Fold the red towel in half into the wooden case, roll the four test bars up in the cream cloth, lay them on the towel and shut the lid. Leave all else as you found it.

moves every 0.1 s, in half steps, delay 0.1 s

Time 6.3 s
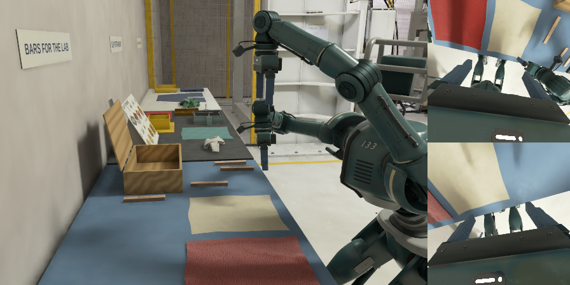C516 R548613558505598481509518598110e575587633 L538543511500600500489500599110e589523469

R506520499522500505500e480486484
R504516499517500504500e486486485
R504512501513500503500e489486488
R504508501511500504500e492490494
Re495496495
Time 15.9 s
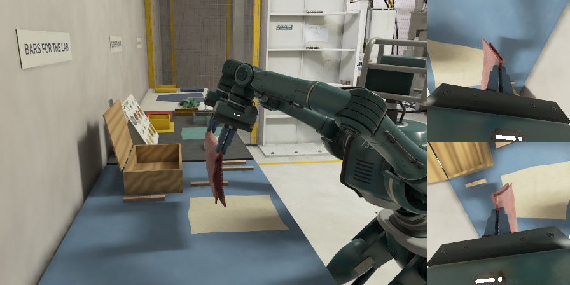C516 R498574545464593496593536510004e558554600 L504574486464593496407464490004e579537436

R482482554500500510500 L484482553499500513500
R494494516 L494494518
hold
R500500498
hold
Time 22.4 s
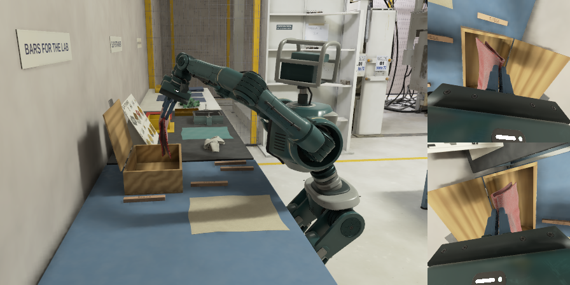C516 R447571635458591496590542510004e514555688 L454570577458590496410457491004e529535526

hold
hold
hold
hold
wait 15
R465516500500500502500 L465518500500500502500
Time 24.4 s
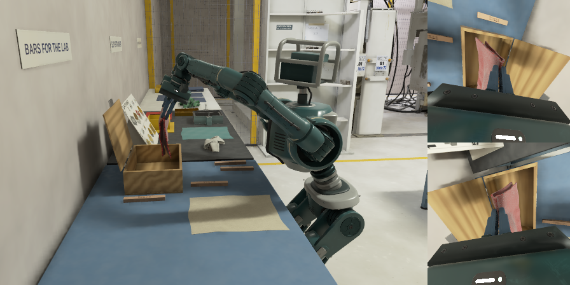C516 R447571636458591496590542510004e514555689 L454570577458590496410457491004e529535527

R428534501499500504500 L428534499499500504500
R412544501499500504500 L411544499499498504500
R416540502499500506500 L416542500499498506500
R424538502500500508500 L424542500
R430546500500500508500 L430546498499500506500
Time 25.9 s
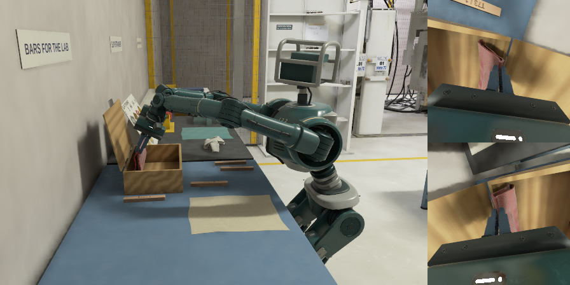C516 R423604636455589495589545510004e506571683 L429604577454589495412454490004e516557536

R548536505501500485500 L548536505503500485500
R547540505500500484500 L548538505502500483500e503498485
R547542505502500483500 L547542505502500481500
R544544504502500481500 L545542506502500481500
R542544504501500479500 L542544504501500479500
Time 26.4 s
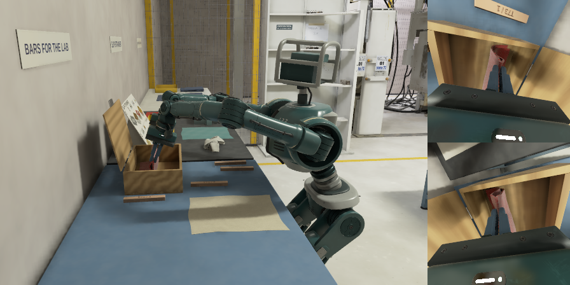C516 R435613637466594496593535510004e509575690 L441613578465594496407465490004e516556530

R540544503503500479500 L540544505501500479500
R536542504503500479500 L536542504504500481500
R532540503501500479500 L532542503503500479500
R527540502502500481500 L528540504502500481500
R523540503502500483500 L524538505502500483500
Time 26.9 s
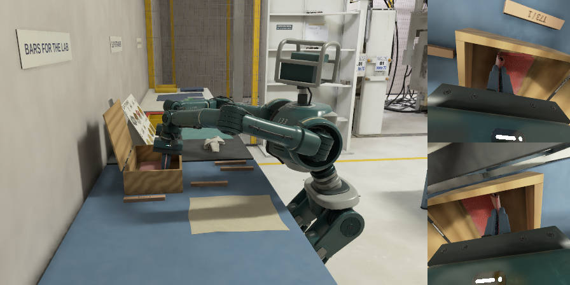C516 R446625639483599498598517511004e509579691 L452625579483598498402483489004e515561528

R519536502501500487500 L521536501501500485500
R516534500502500489500 L515534501502500489500
R511520502 L508522500501500494500
hold
R500500500500500498500
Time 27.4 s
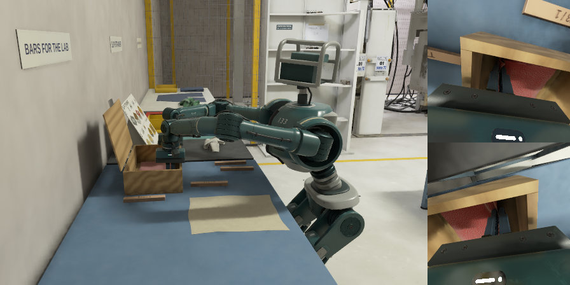C516 R451635639496600500599504511004e509582690 L458635580496600500401496489004e513566529

R498502500
L500502500
hold
R500500500500500500510 L500502500500500500510
R500500500500500500507 L500500500500500500507
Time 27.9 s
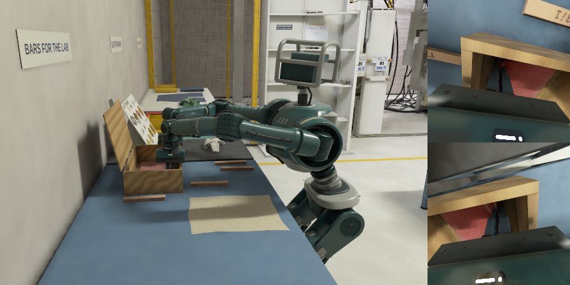C516 R451635639497600500599503511004e509582690 L458635580496600500401496489004e513566529

R498496500500500500511 L498496500500500500516
R498488500 L498488500
R498476499500500500507 L498476500500500500511
R498460499 L498460499
R496444499500500502503e499470494 L496444499500500500503
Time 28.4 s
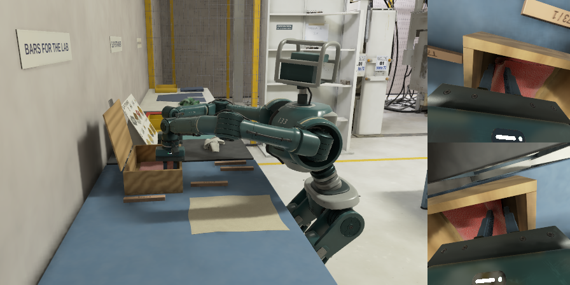C516 R451632639497600500599503511024e508581690 L457632580496600499401496489024e513565529

R494426499e500460492 L494426499500500502500
R494410499499500502504 L494412499499500504504
R494400499499500504500 L494400499499500504500
R496412499 L494412501
R498452499500500502500 L498452499
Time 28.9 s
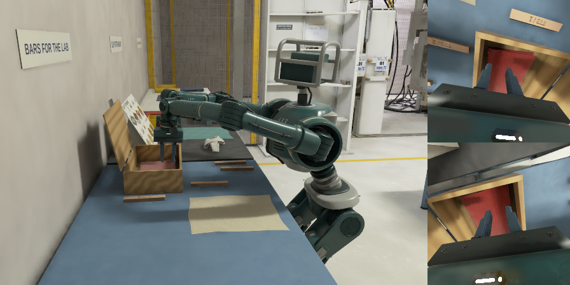C516 R449611639494600499599506511031e508571687 L456611580494600499401494489031e516556531

hold
hold
R500500500
L500502500500500502500
L500502500500498502503
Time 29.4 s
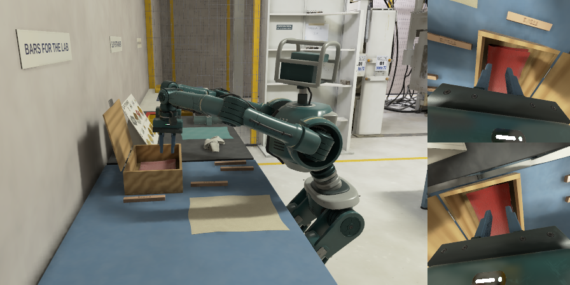C516 R449605639493600500599507511031e508568686 L455605580493600499401493489031e517554532

L493506481503480497500
L488514458507458494505
L485518444510446491500
L485518444510444491504e501508471
L485520446510444491500
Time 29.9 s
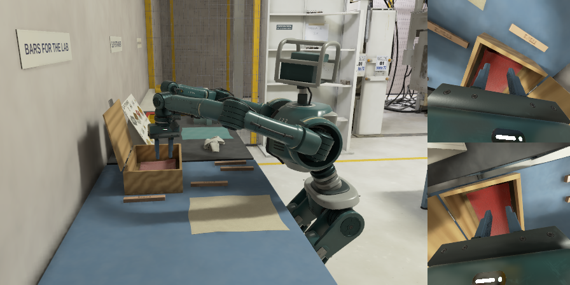C516 R449605639493600500599507511031e508568686 L453608570497600503409499458042e517556527

L485522448510444491500
L484518452510444491500
L484510459508444492500
L482502467508444492500
L481496474510444491500
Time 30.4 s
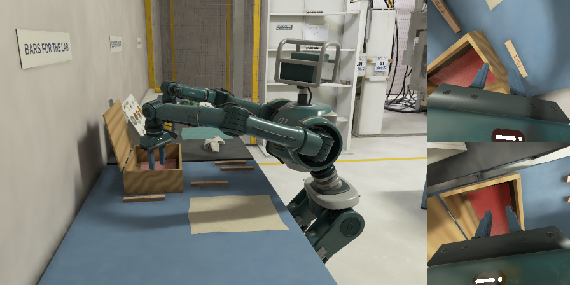C516 R449605639493600499599507511031e508568686 L449612558501599512444510418042e517559520

L483496479511444493500
L481500482509444494500
L481516482508450492500
L482536486509456494500
L487558487507462494500
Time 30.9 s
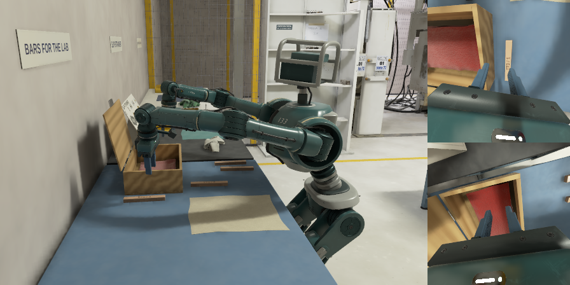C516 R449605639493600499599507511031e508568686 L444613553500598520487520403042e516562519

L489572490505470497500
L493556496503482497500
L498522499
hold
hold
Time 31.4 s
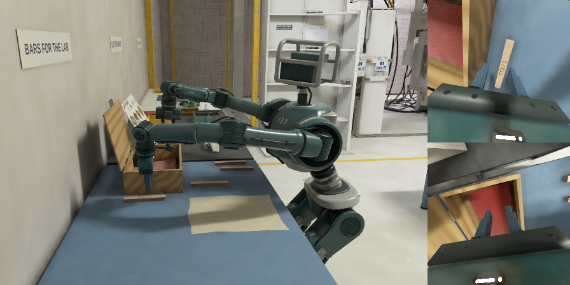C516 R449605639493600499599507511031e508568686 L442626550498597524511524404042e515569516

L500520498496498501496
L501538496492496500492
L503546495491496498500
L501540498494498499500
L500534500496498501500
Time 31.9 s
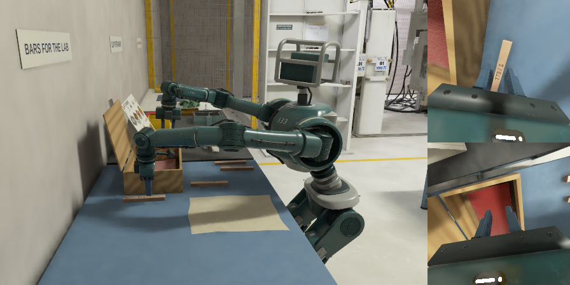C516 R449605639493600500599507511031e508568686 L442634550498598519513519403034e515571516

L500530500496498501500e497504505
L500528500
L500522500
L500514500
L500510500500500500466
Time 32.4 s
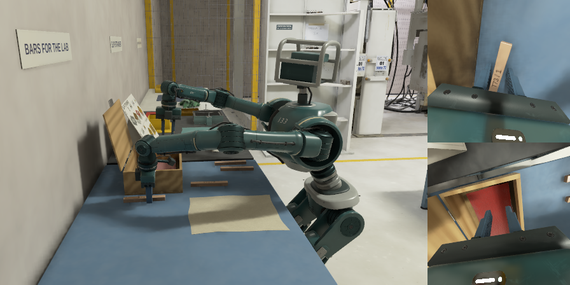C516 R449604639493600499599507511031e508568686 L442640550497598517514517403034e514573517

hold
hold
hold
hold
hold
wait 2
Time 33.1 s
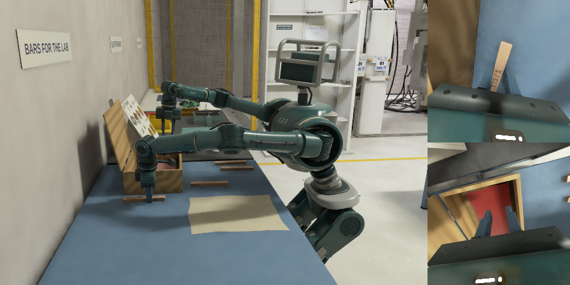C516 R449605639493600500599507511031e508568686 L442640549497599516514516402024e514573517

L500504502
L500478500
L500448498
L499426496
L501430498
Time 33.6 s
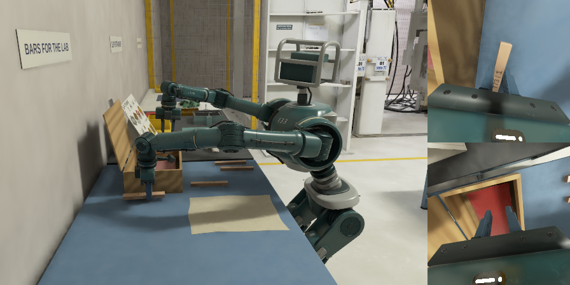C516 R449605639493600500599507511031e508568686 L442635550497598517514517403019e515571517

L501458498
hold
hold
hold
L519464495500514500500
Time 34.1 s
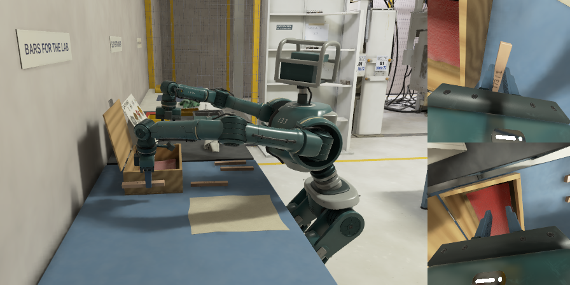C516 R449605639493600500599507511031e508568686 L442626549497598517514517403019e516567517

L540430488498530500500
L557428480497536503500
L567450480497540503500
L576472476496544501500
L586486471496546501500e550474435
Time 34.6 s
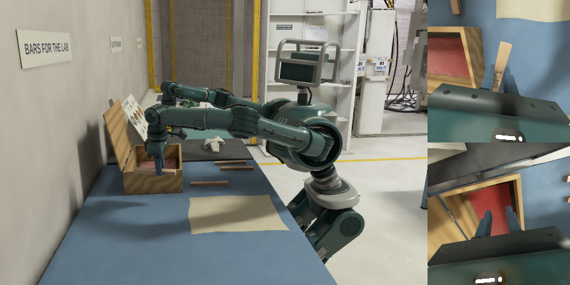C516 R449605639493600499599507511031e508568686 L456612545500599515484515402019e523558507

L590496470498546500500
L592500472498548500500
L594502471496550501500
L593500469497548503500
L593500469497548503500
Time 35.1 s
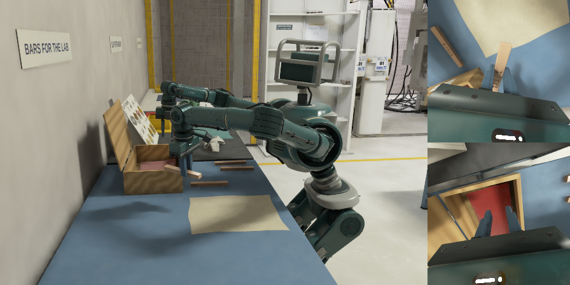C516 R449605639493600499599507511031e508568686 L478611538504599512447512416019e537554489

L593502469496548501500e560506451
L590500470496548501500
L591500470496550501500
L591502470496548501500
L593504469496548501500
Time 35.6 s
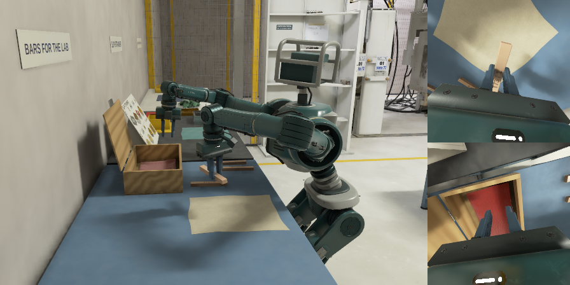C516 R449605639493600499599507511031e508568686 L503611530505600507415508448019e554557475

L586512473496544501500
L576528476496538501500
L563548479498532500500e552538475
L552562484498524499500
L536572489498516499500
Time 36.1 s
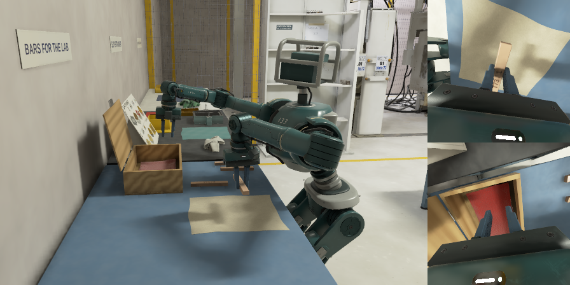C516 R449605639493600499599507511031e508568686 L525617524505600502402505483019e571567466

L521576495500510500500
L511566495
L505552497500502500500
L502540500
L500532502500500500510
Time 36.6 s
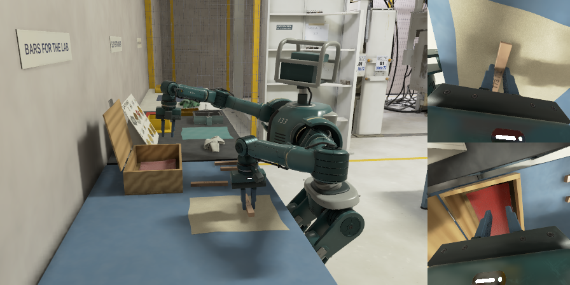C516 R449605639493600499599507511031e508568686 L531635522506600501400506492019e575575463

L500518500500500500507
hold
hold
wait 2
L500474500
L498450499
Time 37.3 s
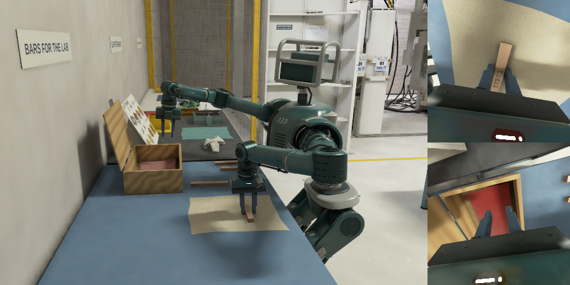C516 R449605639493600500599507511031e508568686 L531640522506600500400506492026e574576463

L486444493500500502500e506480501
L472446484499498502500
L453446474499498502500
L438448465499498504500
L427450460499498506500
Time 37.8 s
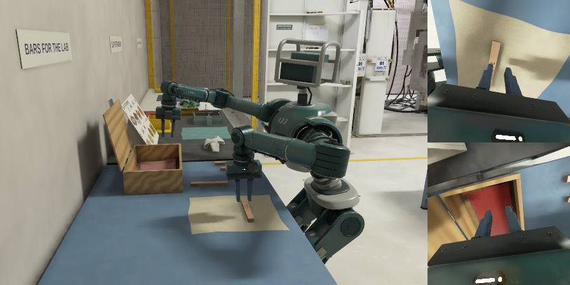C516 R449605639493600499599507511031e508568686 L524625518504600500400504491026e574572464

L425454460499498506500
L450470473
hold
hold
hold
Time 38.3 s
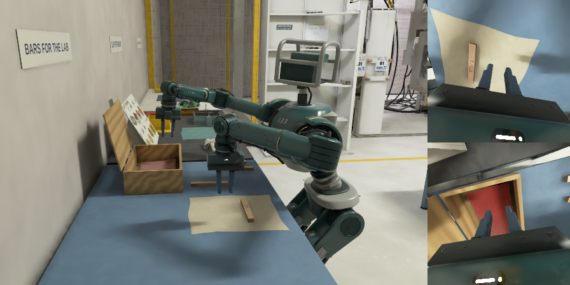C516 R449605639493600500599507511031e508568686 L510616511500600500400500490026e570568465

hold
B498503500
B495508500
B491514500
B488519500
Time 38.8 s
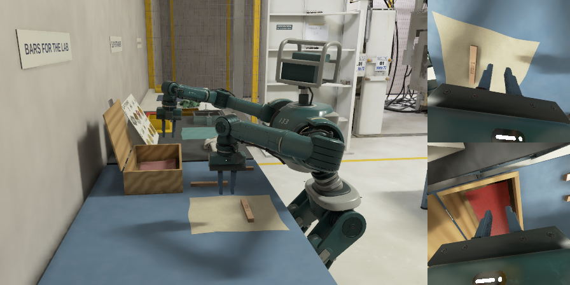C516 R450605637493600499599507511031e509568685 L512616509500600500401500490026e571568464

B484523500
B481527500
B480531500
B478534500
B477535500
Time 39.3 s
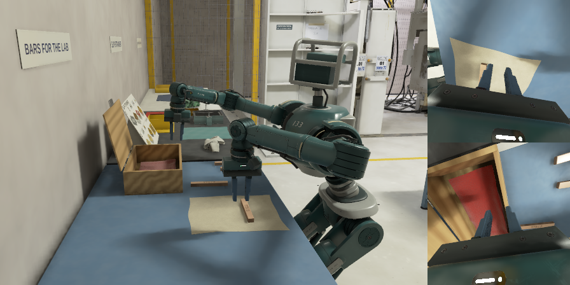C516 R461605623493600499599507511031e520568672 L523616495500600500400500490026e581568452

B476536500
B477535500
B477534500
B478533500
B480530500
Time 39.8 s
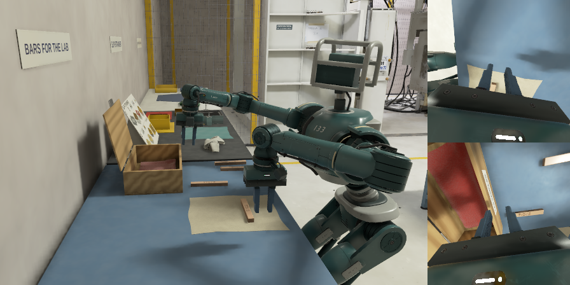C516 R474605607493600500599507511031e534568654 L536616479500600500401500490026e596568434

B483527500
B486522500
B489517500
B492512500
B495507500
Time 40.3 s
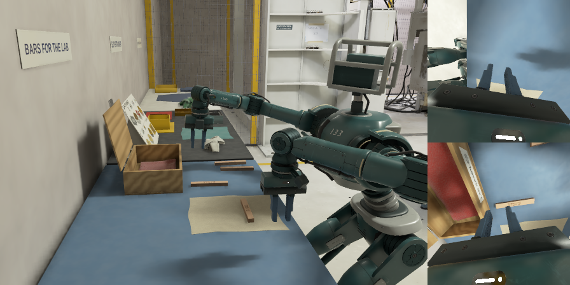C516 R485605594493600500599507511031e544568642 L547616465500600500400500490026e606568421

hold
hold
hold
hold
hold
R505512497502476500500
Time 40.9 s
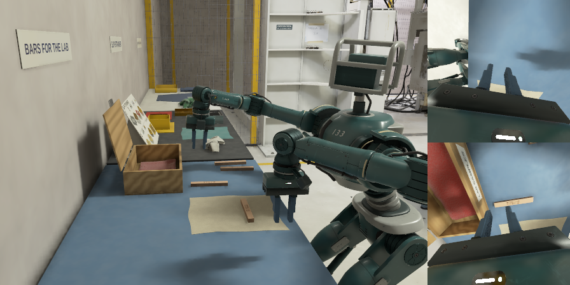C516 R486605593493600500599507511031e546568640 L548616465500600500401500490026e607568419

R509526494501452498503
R510530491501444498500
R512530491501442498504
R512528491503444497500
R510530491503444497500
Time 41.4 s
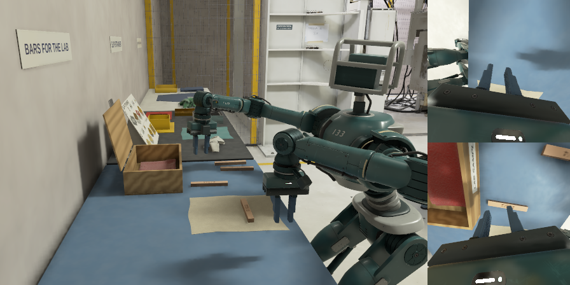C516 R488610591495600498587505548035e546572641 L548616465500600500401500490026e607568419

R510530491501442498500
R511530493501444498503
R511528493502444500500
R512530491502442500500
R512530491503444497500
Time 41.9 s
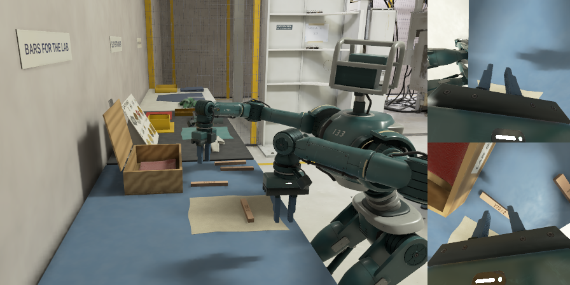C516 R491618589497600499551503586038e545576642 L548616465500600500400500490026e607568419

R510528491503444497504
R510530491503442497500
R510528491501448498500
R507516494500468498500
R504504499500490500500
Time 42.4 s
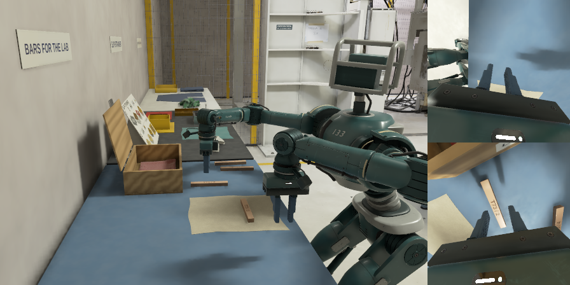C516 R495627587500600500500500600042e545580642 L548616465500600500401500490026e607568419

R500500500
hold
R500504498
R505522495500498500500
R510540489500496500500
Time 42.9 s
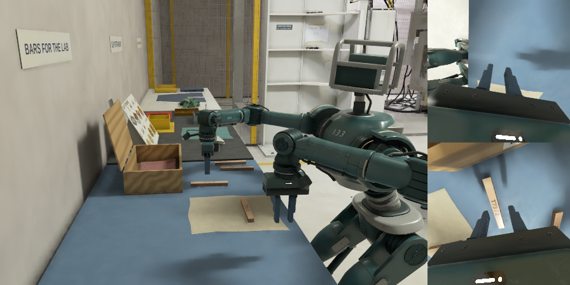C516 R495627586500600500495500600042e545580642 L548616465500600500401500490026e607568419

R508546490500496500500
R506544490500496500500
R504540493
R501532498
R500518500
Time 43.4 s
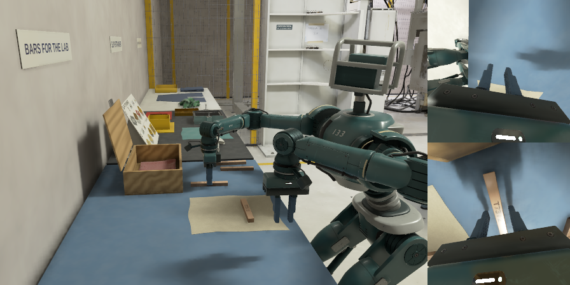C516 R497639584500600500492500600042e545585642 L548616465500600500401500490026e607568419

hold
hold
R500500500500500500460
R500500500500500500460
R500500500500500500460
hold
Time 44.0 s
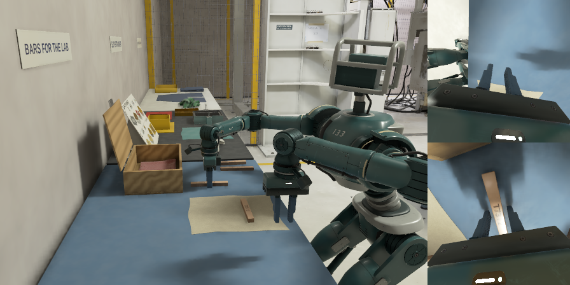C516 R497641584500600500492500600032e545586642 L548616465500600500401500490026e607568419

hold
hold
R500496500
R500474500
R500448500e500470498
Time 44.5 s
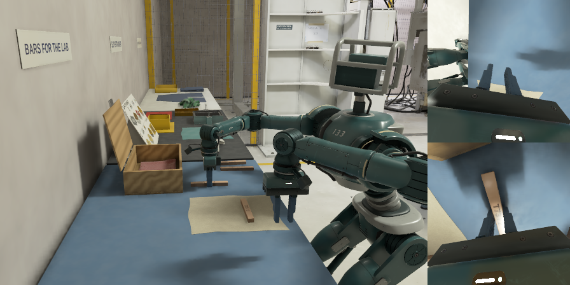C516 R497640584500600500492500600019e545586642 L548616465500600500401500490026e607568419

R502438500
R500440500
R500464500
hold
R500500500
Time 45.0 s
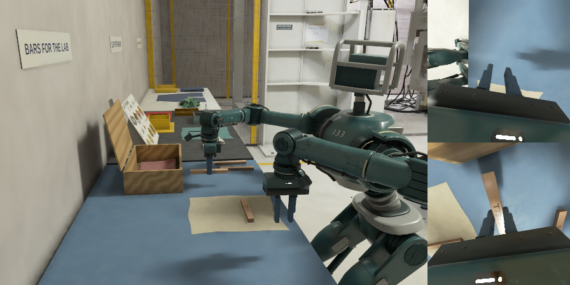C516 R497627584500600500492500600019e545580642 L548616465500600500401500490026e607568419

hold
R501498496500504500500
R510500473500520500500
R518500448500538500500
R524502437500546500500
R524502437500548500500
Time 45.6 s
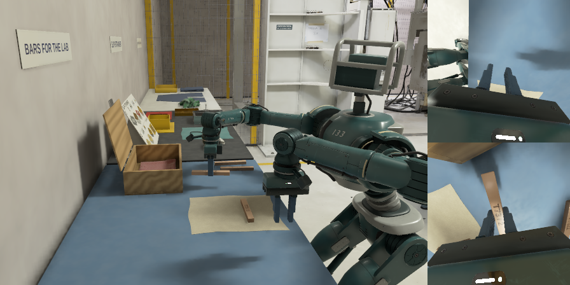C516 R499628578500600500507500600019e543579638 L548616465500600500401500490026e607568419

R524502437500548500500
R523500435498548500500
R524500437498548500500
R526500436498550500500
R524500437500548500500
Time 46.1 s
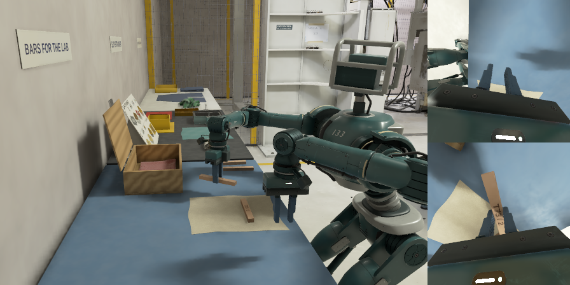C516 R506628561500600500550500586019e540579628 L548616465500600500401500490026e607568419

R524500437500548500500
R524502437500550500500
R524502437498548500500
R524500437498548500500
R522500437500548500500
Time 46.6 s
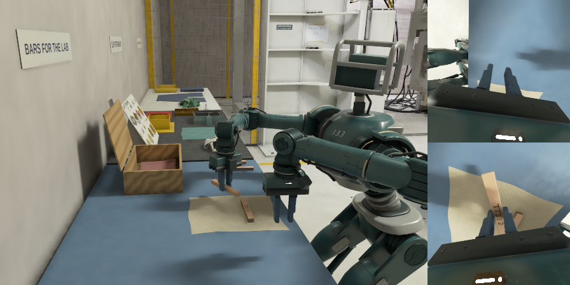C516 R512628545500600500581500558019e537579614 L548616465500600500401500490026e607568419

R522502439500546500500
R521506442499544502500
R517514453499536502500
R514524466500528500500
R507534480500516500500
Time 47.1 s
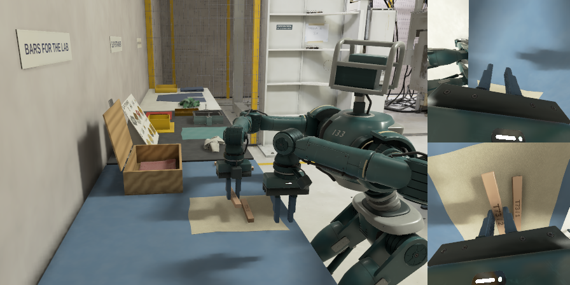C516 R519630528500600500599500516019e537579600 L548616465500600500401500490026e607568419

R504538489500508500500
R501534498
R500530500500502500510
R498518500500500500507
hold
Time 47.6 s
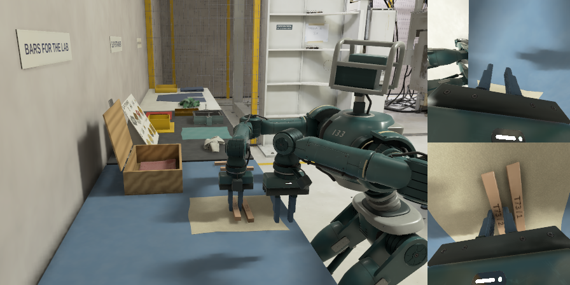C516 R520639525500600500600500508021e537583598 L548616465500600500400500490026e607568419

R500500500
hold
hold
R500476502
R501452506500502500500
R501450520498508500500
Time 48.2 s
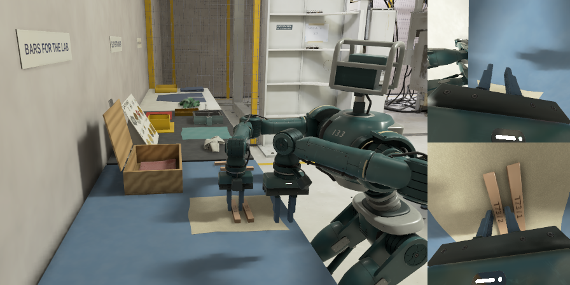C516 R520636525500600500600500508026e537583598 L548616465500600500401500490026e607568419

R501462539500514500503
R501474564500522500500
R502484584500530500500
R501492598500534500500e509488597
R501496609500538498500
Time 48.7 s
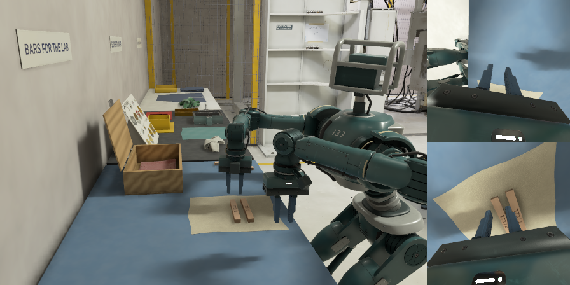C516 R520628541499600500599501488029e537578611 L548616465500600500401500490026e607568419

R502500611500540498500
R502500611500540500504
R500500613502538500500
R500498613501538498500
R502500611500540498500
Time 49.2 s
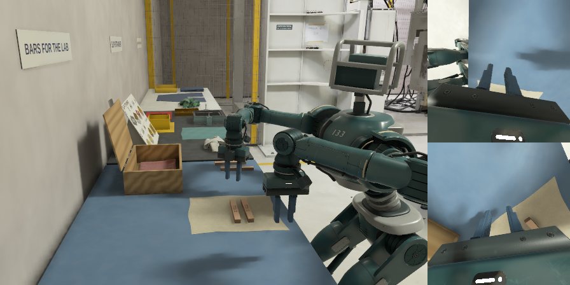C516 R520628568499600500590501456033e544577640 L548616465500600500400500490026e607568419

R502500611500540500500
R502498611502538500500
R502498611502538500504
R502498613500538500500
R502500613500538500506e569498557
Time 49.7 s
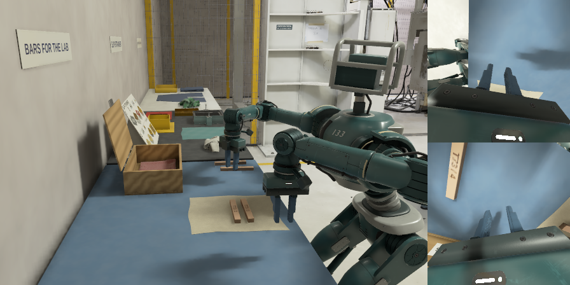C516 R520628602500600500565500424037e560579662 L548616465500600500401500490026e607568419

R502500611500540500500
R502498611500540500500
R502500611501538498500
R502500611501538498503
R502498613500538500500
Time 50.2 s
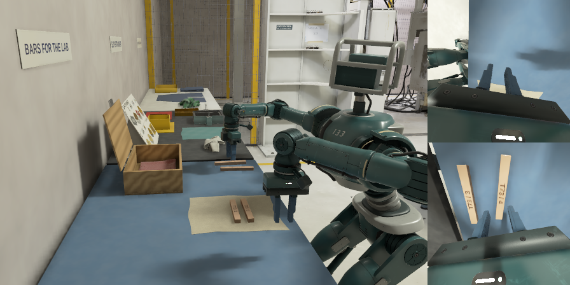C516 R520627632500600500533500406042e578581676 L548616465500600500401500490026e607568419

R502498604500536500500
R501500564502522500500
R498500519
hold
R500500498500500502500
